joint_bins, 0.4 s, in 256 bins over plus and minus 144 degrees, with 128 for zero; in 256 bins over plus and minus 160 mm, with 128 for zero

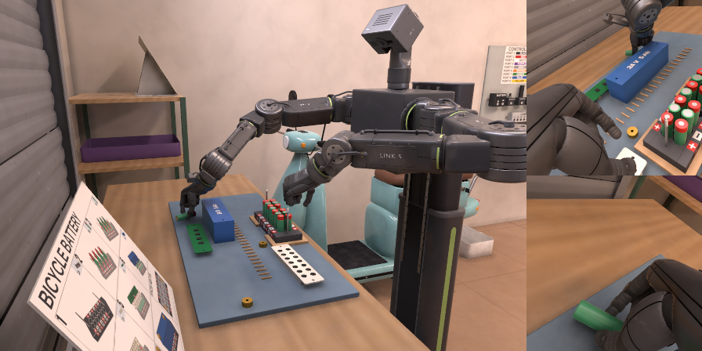R joints 90 12 -119 59 64 -72 132, 684 -148 37, 24 10 -97, 40 -92 0, 5, tips 12 25 104, 14 50 105, 6 36 57, -8 34 51, -17 33 46. L joints 85 74 -90 124 94 -43 28, 441 171 153, -21 -39 -90, -89 46 0, 13, tips 13 -21 104, 13 -57 106, 5 -36 62, -8 -34 55, -18 -33 50. Torso joints 715. Base. Camera 791 997 461, -29 -92 -26, -95 30 -1

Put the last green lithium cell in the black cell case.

132 143 126 143 121 142 114 0 128 128 128 128 128 128 128 128 127 128 128 126 128 128 126 128 128 128 128 128 128 128 41 128 128 128 128 128 128 128 128 128 128 128 128 128 128 128 128 128 128 128
